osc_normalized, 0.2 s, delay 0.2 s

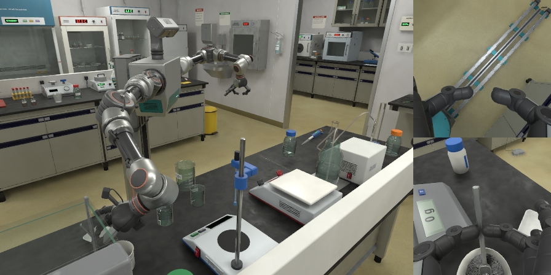R 103 -900 113, -79 -22 -58, -27 96 0, 2, tips 0 -12 129, 23 78 145, 0 7 130, -23 79 145. L 492 453 216, 5 46 -88, 100 -10 0, 22, tips 0 21 129, 23 -98 133, 0 -19 131, -23 -103 129. Base. Camera 484 -1472 653, -11 92 -37, 99 12 0

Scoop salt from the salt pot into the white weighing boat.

[0.006, 0.001, -0.052, 0.050, -0.167, -0.001, 1.00, 0.000, 0.000, 0.000, 0.000, 0.000, 0.000, 0.000, 0.000, 0.000, 0.000, 0.000, 0.000, 0.000, 0.000, 0.000, 0.000, 0.000, 0.000, 0.65, 0.000, 0.000, 0.000, 0.000, 0.000, 0.000, 0.000, 0.000, 0.000, 0.000, 0.000, 0.000, 0.000, 0.000, 0.000]
